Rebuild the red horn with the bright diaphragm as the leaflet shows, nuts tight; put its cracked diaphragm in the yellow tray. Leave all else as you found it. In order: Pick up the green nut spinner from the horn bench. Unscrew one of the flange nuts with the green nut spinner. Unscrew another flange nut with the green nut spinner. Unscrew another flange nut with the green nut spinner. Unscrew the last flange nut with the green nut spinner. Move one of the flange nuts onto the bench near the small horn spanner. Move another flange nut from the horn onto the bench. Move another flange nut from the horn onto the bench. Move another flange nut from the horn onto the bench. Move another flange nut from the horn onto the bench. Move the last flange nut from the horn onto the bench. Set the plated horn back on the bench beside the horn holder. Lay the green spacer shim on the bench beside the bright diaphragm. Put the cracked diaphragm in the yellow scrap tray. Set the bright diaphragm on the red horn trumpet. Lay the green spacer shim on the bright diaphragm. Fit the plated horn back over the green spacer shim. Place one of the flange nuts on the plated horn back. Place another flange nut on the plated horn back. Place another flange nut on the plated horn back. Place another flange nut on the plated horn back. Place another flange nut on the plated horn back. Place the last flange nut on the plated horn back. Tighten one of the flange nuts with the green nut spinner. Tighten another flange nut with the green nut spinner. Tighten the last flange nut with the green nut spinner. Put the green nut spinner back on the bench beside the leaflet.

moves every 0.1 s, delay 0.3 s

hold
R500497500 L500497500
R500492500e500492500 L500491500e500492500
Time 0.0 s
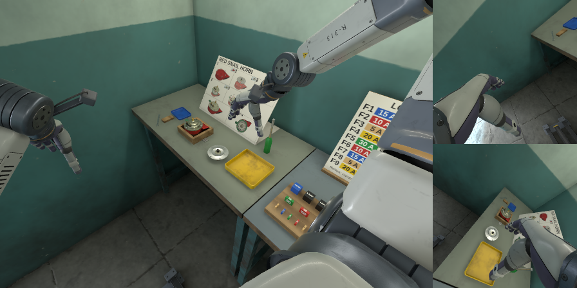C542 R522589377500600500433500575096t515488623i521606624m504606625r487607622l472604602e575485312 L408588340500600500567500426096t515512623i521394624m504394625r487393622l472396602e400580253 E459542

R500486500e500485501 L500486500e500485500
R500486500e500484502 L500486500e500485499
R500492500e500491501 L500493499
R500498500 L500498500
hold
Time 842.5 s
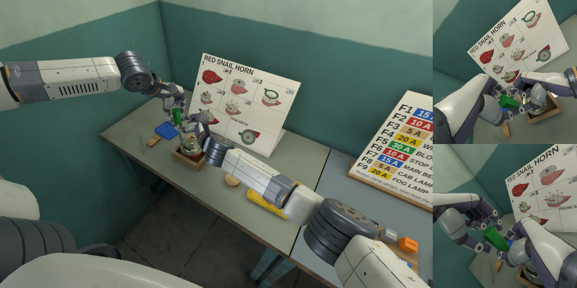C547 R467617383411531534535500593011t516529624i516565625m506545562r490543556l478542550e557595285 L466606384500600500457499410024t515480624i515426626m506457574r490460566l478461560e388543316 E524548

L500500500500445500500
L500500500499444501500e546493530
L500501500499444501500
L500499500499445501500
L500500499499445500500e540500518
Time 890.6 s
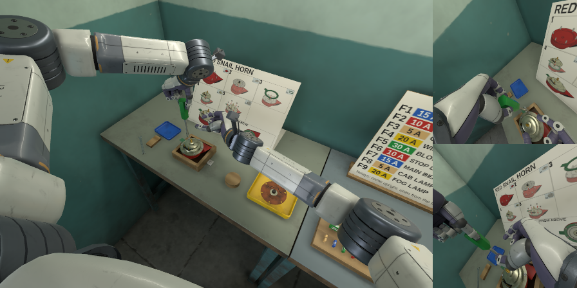C547 R487617386411531534536500593023t515520624i515573625m506544574r490540566l479539559e573593283 L471603393500600502575501434011t515472624i516437625m507455562r490457556l478459551e419536336 E524548

hold
L500500500
hold
hold
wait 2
L500500501
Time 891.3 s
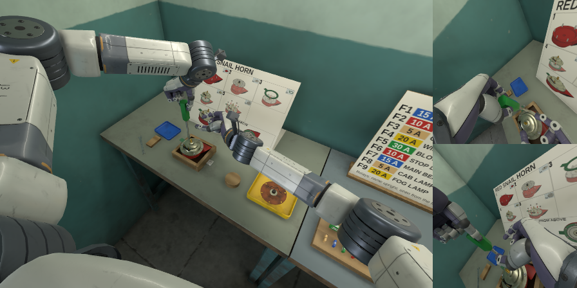C548 R487617386411531534536500593023t515520624i515573625m506544574r490540566l479539559e573593283 L472604392500600501577501436011t515472624i516437625m507455562r490457556l478459551e421536337 E524548

L500501501e501497500
L500502501
L500501500
L500501499
hold
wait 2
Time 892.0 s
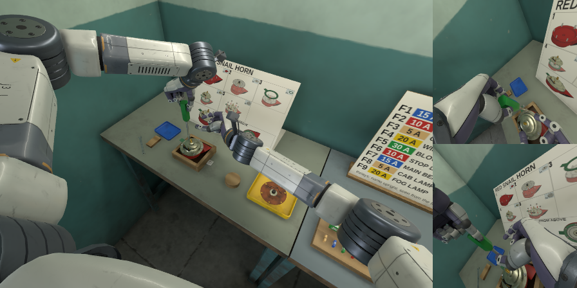C548 R487617386411531534536500593023t515520624i515573625m506544574r490540566l479539559e573593283 L472604392500600501577501436011t515472624i516437625m507455562r490457556l478459551e421536337 E524548

L499499499
L499500499
hold
hold
L501500500
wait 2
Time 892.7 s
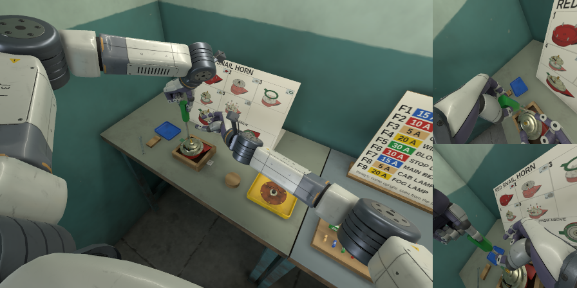C548 R487617386411531534536500593023t515520624i515573625m506544574r490540566l479539559e573593283 L472605392500600501577501436011t515472624i516437625m507455562r490457556l478459551e421536337 E524548

L500500500
hold
Lt503482495
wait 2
L500501500
L500502500
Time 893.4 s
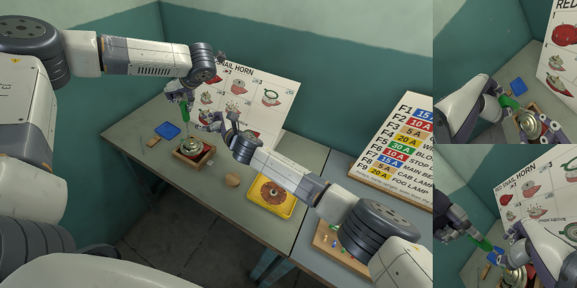C548 R487617386411531534536500593023t515520624i515573625m506544574r490540566l479539559e573593283 L472605392500600501577501436011t516472624i516437625m507455562r490457556l478459551e421536337 E524548

L500502500
L500501500
L500501500
hold
hold
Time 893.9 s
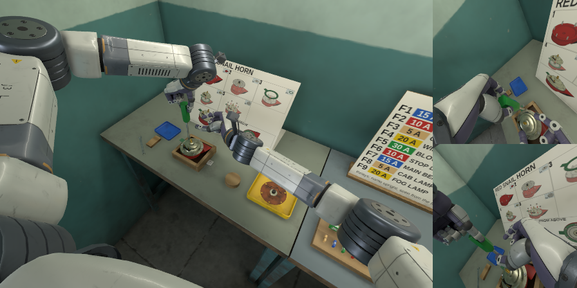C548 R487617386411531534536500593023t515520624i515573625m506544574r490540566l479539559e573593283 L472606392500600501577501436011t516472624i515437625m507455562r490457556l478459551e421536337 E524548

hold
L500499500500510500500t501484495i502517495
L500500500500521500500t501485495i502516495
L500500500500536500500t501486496i502515495e469499486
L500501500499548500500
L500501499499555500500i502514496e456505476
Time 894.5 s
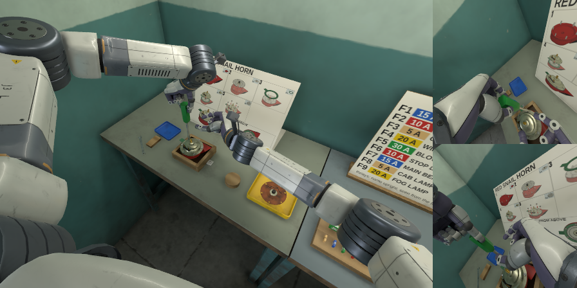C548 R487617386411531534536500593023t515520624i515573625m506544574r490540566l479539559e573593283 L472606392500600501577501436011t516472624i515437625m507455562r490457556l478459551e420536337 E524548

L501501499500556499500t500487497i502513496
R497500501 L501501499500551499500
R494501503 L501501500500546500500e477504483
R491501504 L500501500500542500500
R489500505 L500500499500539499500
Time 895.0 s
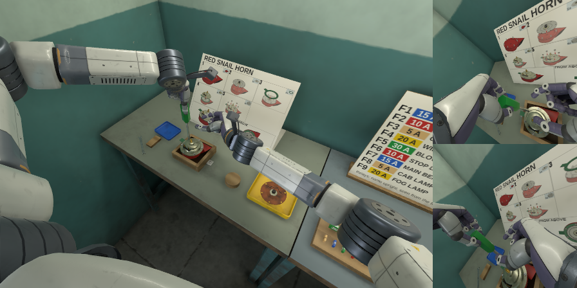C547 R487617386411531534536500593023t515520624i515573625m506544574r490540566l479539559e573593284 L473606392500600500502500400011t516472624i515437625m507455562r490457556l478459551e402538328 E524548

R486499505 L500500499500537499500
R485500506 L500501500500536500500
R485500506 L500500501500537500500e503514504
R486500506 L501500500500538500500e506521507
R487500506 L501500499500541500500
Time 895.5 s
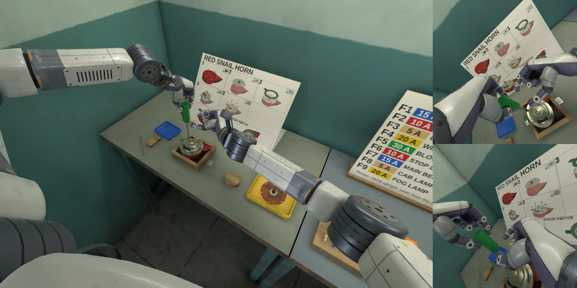C547 R482616387411531534536500593023t515520624i515573625m506544574r490540566l479539559e567593285 L473606391500600500434500425011t516472624i515437625m507455562r490457556l478459551e395540322 E524548

R487500505 L500500499500547500500
R490500503e489499501 L500500499500553500500e533520523
R496500502e494497501 L500500499500556500500
Re498497501 L500501499500556500500
L500501499500556500500
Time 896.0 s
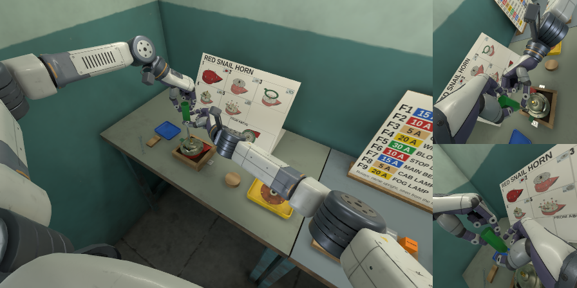C547 R475616390411531534536500593023t515520624i515573625m506544574r490540566l479539559e559592287 L473606391499600500401500487011t516472624i515437625m507455562r490457556l478459551e400548327 E524548

L500500499500548501500
L500500499500528501500e532496512
L499500500500510501500
L498500500
hold
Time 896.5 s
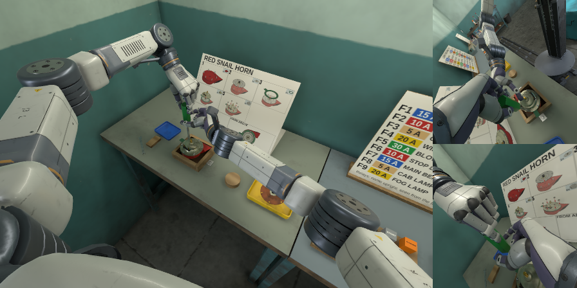C548 R474617391411531534536500593023t515520624i515573625m506544574r490540566l479539559e557591287 L473606391501600500431501572011t516472624i515437625m507455562r490457556l478459551e424553339 E524548

L500500501500500501500
hold
hold
R501500501
hold
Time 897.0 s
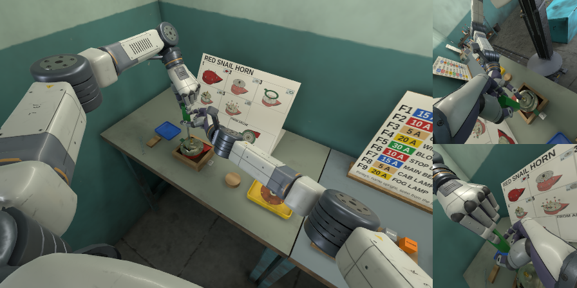C547 R474617391411531534536500593023t515520624i515573625m506544574r490540566l479539559e557591287 L473606391501600500438500578011t516472624i515437625m507455562r490457556l478459551e428552340 E524548

hold
hold
Rt500503500i500498500 Lt500489497i502511497
Rt500504500i500497500 Lt500495499i501504499
R499500500t500504500 Lt500501500i500499500
Rt500504500i500497500 Lt500503500i500497500
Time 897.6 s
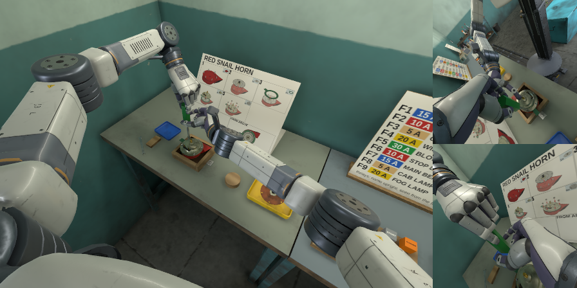C548 R474617391411531534536500593023t515520624i515573625m506544574r490540566l479539559e557591287 L473606391500600500438500578011t516473624i515437625m507455562r490457556l478459551e428552340 E524548

Rt500503500i500497500 Lt500505500i500496500
Rt500503500i500497500 Lt500509500i500490500m500501504r500502503l500501502
Rt500503500i500497500 Lt500505500i500492500m500501506r500503504l501502505
Rt500503500i500497500 Li500496500m499500507r500502506
Rt500503500 Lm499500506r500501505l500501503
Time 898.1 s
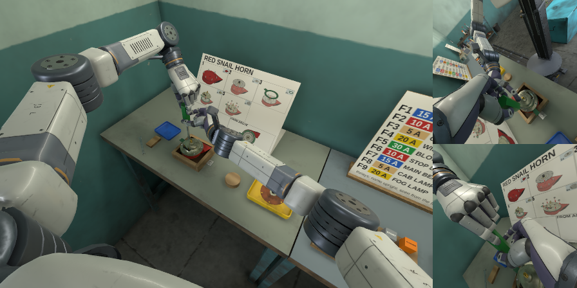C548 R474617391411531534536500593015t515526624i516569625m506544574r490540566l479539559e557591287 L473606391500600500438500578018t516477624i515432626m507455563r490457556l478459551e428552340 E524548

Rt499500500i499500500 Lm500500505r500500504l500500502
Rt500505499i500496499m500500499r500500499l500500499 Lm500500504l500500502
Rt501510498i501491498m500500497r500500497l501500497 Lr500500502
Rt501512497i502488497 Lr500500502l501500502
Rm500500497r500500497l501501497
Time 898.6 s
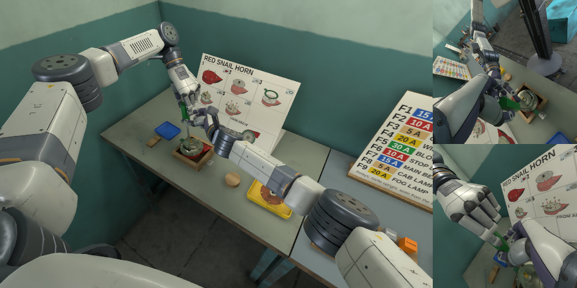C548 R474617391411531534536500593012t515528624i515567625m506544574r490540566l479539559e557591287 L473606391500600500438500578024t516481624i515426626m506456572r490460564l478461557e428552340 E524548

Rt501512497i502488497m500500497r500500497l501501497
Ri501488497m500500497r500500497 L500500500500492500500
Rm500500497r500500497l500500498 L500500500500482500500
L499501500500467500500
R499500501m500500497r500501497l500500498 L499501501500453500500
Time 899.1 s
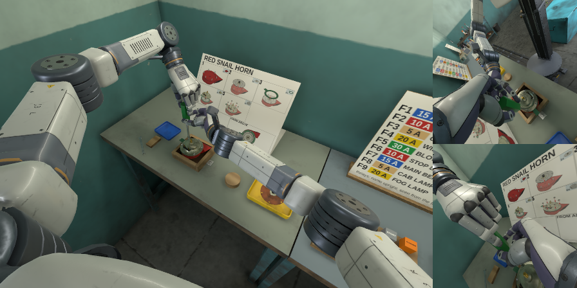C548 R474617391411531534536500593010t515530624i516566625m507544569r490540561l479540555e557591287 L473606391500600500437500578024t516481624i515426626m506456574r490460566l479461559e428552340 E524548

L499500501500445500500e446495474
Rm500500497l500501498 L499499500501443499500
Rr499501499 L500499500501447499500
L501499500501452499500
Rm500501499r499501499l500501499 L501500501500456499500e479491483
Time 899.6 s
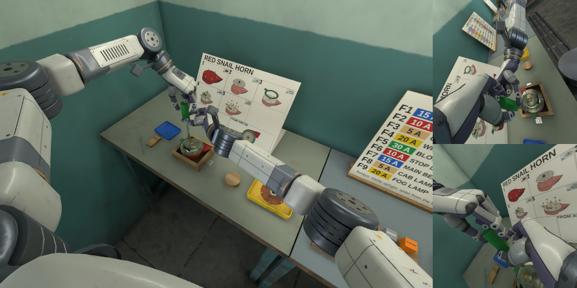C548 R474616391411531534536500593010t515530624i515566625m507544565r491541558l479540552e557590287 L473606391499600500401499517024t516481624i515426626m506456574r490460566l479461559e410552333 E524548

L500500501500458499500
L500500501500459499500
L500500500500460500500
L500500500500460500500
L500500501500459500500
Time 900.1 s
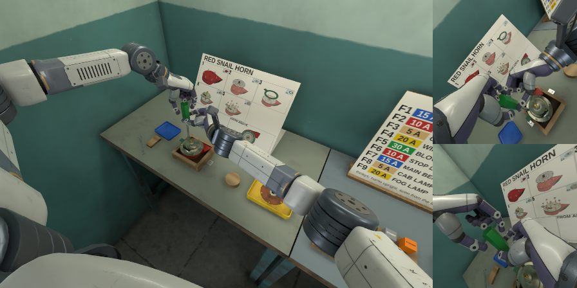C548 R474617391411531534536500593010t515530624i515566625m507545563r490542556l478542551e556591287 L473607392500600500421500439024t516481624i515426626m506456574r490460566l479461559e395548322 E524548

L500500501500456500500
L500500501500449500500
L500500501501444501500e531497523
L500500501501442501500
L500499501500442501500
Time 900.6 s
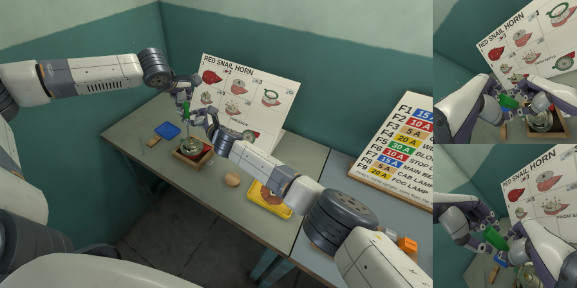C547 R474617391411531534536500593010t515530624i515566625m507545563r490542556l478542551e556591287 L473607392500600499482499402024t516481624i515426626m506456574r490460566l479461559e396547323 E524548

L500500501499443500500e546500524
L500500500499442500500
L499501499499442501500e549500518
L500502498499443501500e547491514
L501500499499443501500e548482511
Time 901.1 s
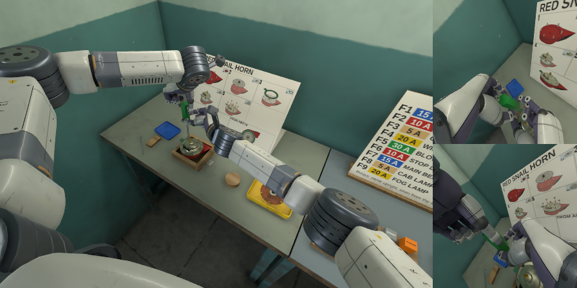C548 R474617391411531535536500593010t515530624i515566625m507545563r490542556l478542551e556591287 L472606392501600501574500433024t516481624i515426626m506456574r490460566l479461559e415547335 E524548

Rt500512497r500501499 L501498500499455500500e536482506
L500499500500477500500
L499500500500493500500
hold
L500500500
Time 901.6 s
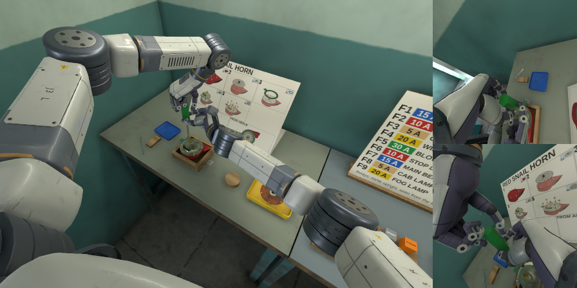C548 R474617391411531534536500593010t515530624i515566625m507545563r490542556l478542550e556591287 L472606392500600500599500516024t516481624i515426626m506456574r490460566l479461559e437542342 E524548

hold
hold
Rt500506499i501494499 Lt500495500i500506500
Rt501500500i500499500
Rt500498500i500502500 Li500506500
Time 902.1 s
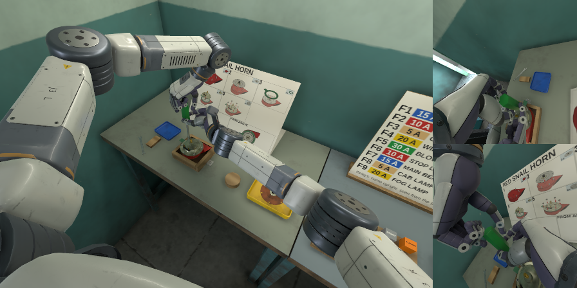C548 R474617391411531534536500593010t515530624i515566625m507545563r490543556l478542550e556591287 L472607392500600500598500518024t516481624i515426626m506456574r490460566l479461559e438541342 E524548

Rt500496500i500504500 Lt500496500i500506500
Rt500492500i500507500m500499503r500499502l500499501 Lt500496500i500506500
Rm500499506r500498506l500499503 Lt499496500i500506500
Ri500502500m500500506r500499504l501498506 Lt499500500i500503499
Rt500499500m500500506r500499503l501499504 Lt500495499i501507498m500500499r500500499
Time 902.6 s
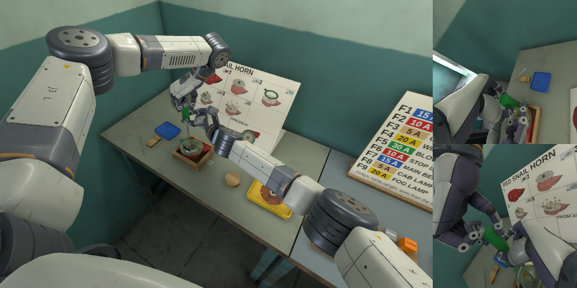C548 R474617391411531534536500593015t515526625i515569625m507545563r490543556l478542550e556591287 L472607392500600500598500518015t516475624i516434626m506456574r490460566l479461559e438541342 E524548

Rm500500505r500499505 Lt501489497i501511496m500500497r500500497l500500498
Rl500500502 Lt502486496i502512496
Rr500500504 Li502512496m500500497r500500497l501500497
Rm499500501l500500502 Lt501486496i502513496m500500497r500500497
Rl500500502 Lt501487497m500500497r500500497l501499498
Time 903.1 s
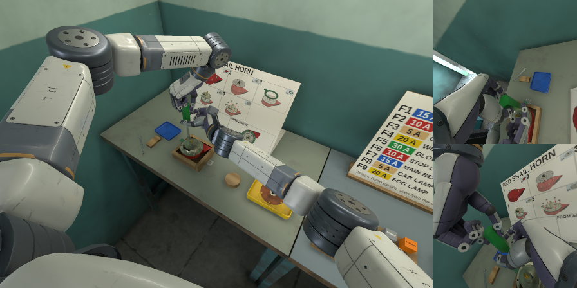C548 R474617391411531534536500593022t515521625i515573625m507544572r490540563l478540556e556591287 L472607392500600500598500518012t515474624i515438625m506456572r490460564l479461558e438541342 E524548

Rm500500501r500500501 Lm500500497r500500497l500500498
Rl501500501 L500500500500505500500e499493499
L499500500500514500500m500500497r500499497l500500498e494485497
R500500500 L499500500500528500500
L498500500500543500500m500500497r500499498l500499498
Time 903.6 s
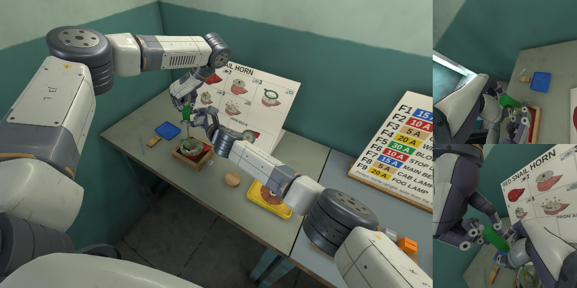C548 R474617391411531534536500593022t515521625i515573625m506544574r490540566l478539559e556591287 L472607392500600500598500518012t516473624i515438625m506456568r490460560l479460555e438541342 E524548

L498500500500553500500
L498500500500557500500m500499498r500499498
L499500500500556500500
L500500501500557500500r499499499l500499499e454499480
L500500501500557500500
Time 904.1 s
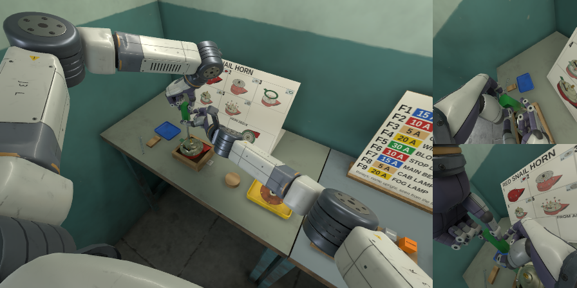C548 R474617391411531534536500593022t515521625i515573625m507544574r490540566l479540559e556591287 L472607392500600500588500452012t516473624i515438625m506456564r490459557l478460552e428536339 E524548

L500500501499557500500
L500500501500553499500e463508477
L500500502500549499500
L501500501500545499500
L501500502500541499500
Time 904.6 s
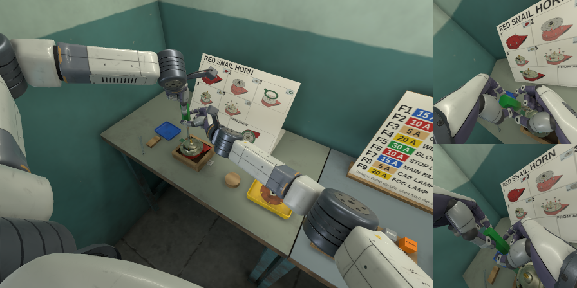C547 R474617391411531534536500593022t515521625i515573625m507544574r490540566l479540559e556591287 L472606392499600499507499400012t516473624i515438625m506455563r490458556l478459551e405536329 E524548

L501500502500538499500
L500500502500535500500
L500500501500536500500
L501500501500537500500
L502500501500537500500e508519508
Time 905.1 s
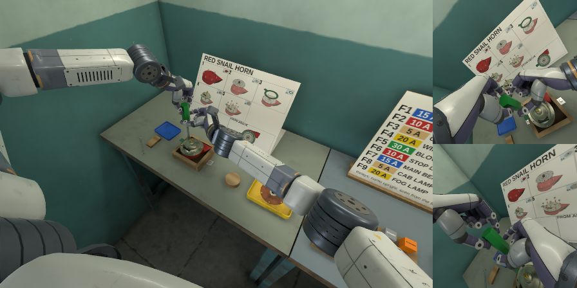C547 R474617391411531534536500593022t515521625i515573625m507544574r490540566l479540559e556591287 L472606392500600500437500423012t516473624i515438625m506455563r490458556l478459551e395540322 E524548

L502500500500541500500t500486496r500499499e514527514
R500500500 L501500499500548500500
L501500499500554500500
L502500499500556500500
L503500499500557500500
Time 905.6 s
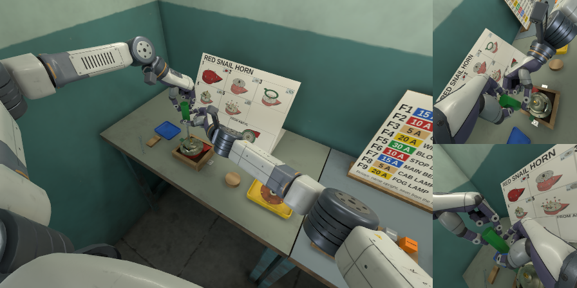C548 R474617391411531535536500593022t515521625i515573625m507544574r490540566l479540559e556591287 L473606393499600500402499480012t516473624i515438625m506455563r490458556l478459551e399547326 E524548

L502500499500558500500t500487497e562499526
L501500499500546501500
L500499499500524501500
hold
hold
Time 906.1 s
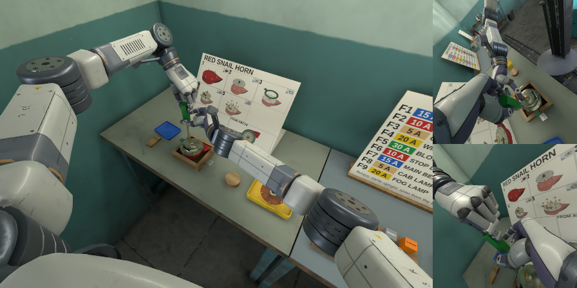C548 R473617391411531534536500593022t515521625i515573625m507544574r490540566l479540559e556591287 L474606392501600500429501570012t516473624i515437625m506455563r490457556l478459551e422552338 E524548

hold
hold
hold
L501500501
hold
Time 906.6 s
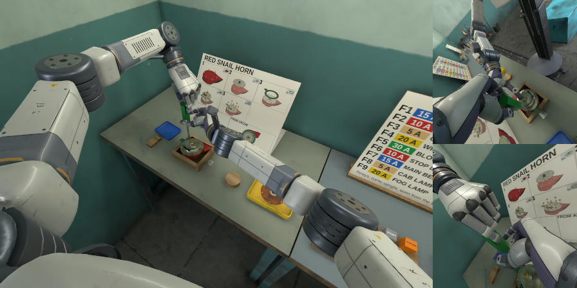C548 R474617391411531534536500593022t515521625i515573625m507544574r490540566l479540559e557591287 L474606392501600500438501578012t515473624i515437625m506455563r490457556l478459551e429552341 E524548

hold
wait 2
Rt500506500i500495500 Lt500493498i501507498
Lt500501500i500501500
Rt500506500i500495500 Lt500502500i500498500
R501500500t500505500i500495500 Lt500504500i500496500
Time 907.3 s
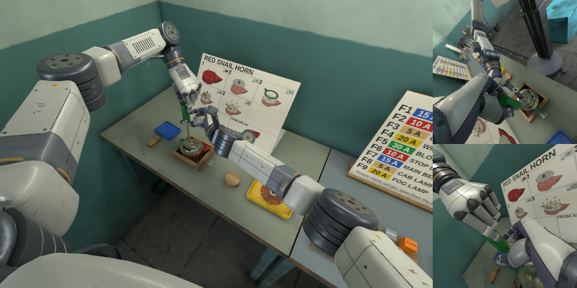C548 R474617391411531534536500593022t515521625i515573625m507544574r490540566l479540559e556591287 L474606392500600500438500578012t515473624i515437625m506455563r490457556l478459551e429552341 E524548

Rt500505500i500495500 Lt500507500i500489500m500500502r500501502l500501501
Rt499500500i500495500 Lm500501506r500502506l501503503
Rt500504499i501495499r500500499 Lt500502500i500494500m500500506r500501504l501502505
Rt500510497i501491497m500500497r500500497l500500498 Lm500500506r500501503l501501503
Rt501515495i502489496 Lm500501505r500501505l500500502
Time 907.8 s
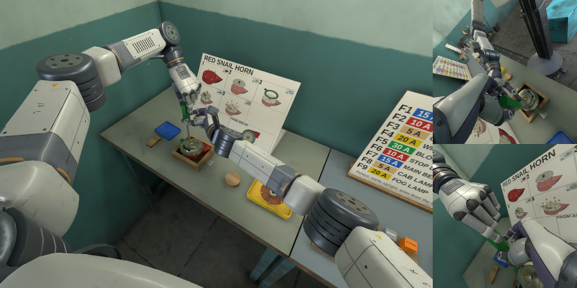C548 R474617391411531534536500593012t515528625i515566626m507544574r490540566l479540559e556591287 L474606392500600500438500578022t515480624i515429626m506455564r490458557l478459552e429552341 E524548

Rt501514496m500500497r500500497l501500497 Lm500501504l500499503
Rt501514496i502487496m500500497r500500497 Lm500501503r500500504
Rt501513497m500500497r500500497l501501498 Ll500500503
Rm500500497r500500497l500500498 L500500500500495500500
L500500500500485500500l501500501
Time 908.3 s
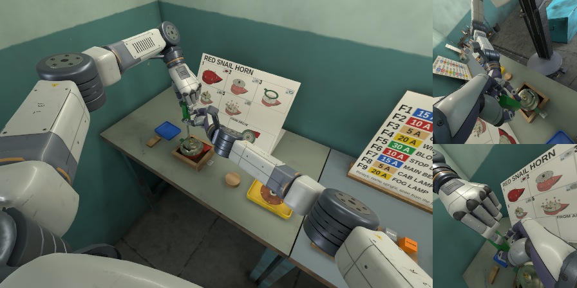C548 R474617391411531534536500593010t515530624i516566625m507544571r490540563l479540556e556591287 L474606392500600500438500578024t515480624i515426625m506456573r490460564l478461557e430552341 E524548

Rm500500497r500501497l500500498 L499500500500471500500l501500501e466497489
R499500500 L498500500500457500500
Rm500500497r500501498l500501498 L498499500500448500500
R499500499 L499500499500444500500e446494472
Rm500501498r500501498 L500499499501446499500
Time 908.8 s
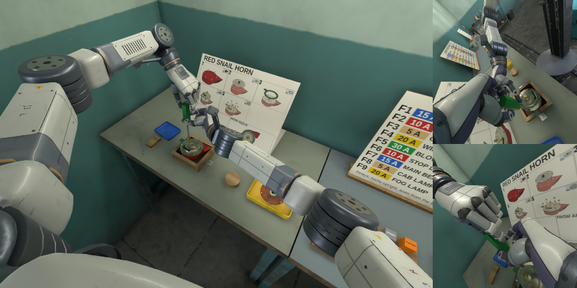C548 R474617391411531534536500593010t515530624i515565625m507544566r490540559l479540553e556591287 L473607392500600500418500558024t515480624i515426625m506457574r490460566l479461559e422552339 E524548

L500499499501450499500e466488476
Rm500501499l500501499 L500499500501454499500
Rr499501499 L500500500501459499500
L500500500500462499500e489489490
L500500500500462500500
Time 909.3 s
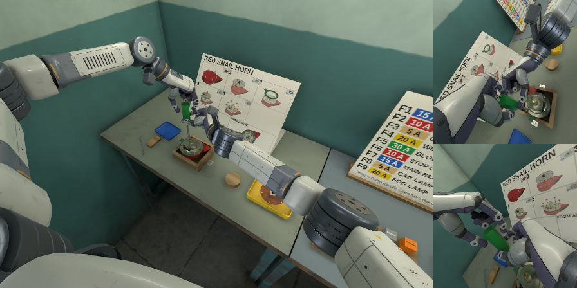C547 R474617391411531534536500593010t515530624i515565625m507545563r490542556l478541552e556591287 L473606392499600500405499469024t515480624i515426625m506457574r490460566l479461560e399548326 E524548

L500500500500462500500
L500500500500461500500e506492504
L500499501500460500500
R500500500 L500499502500455500500
L500500501500449500500
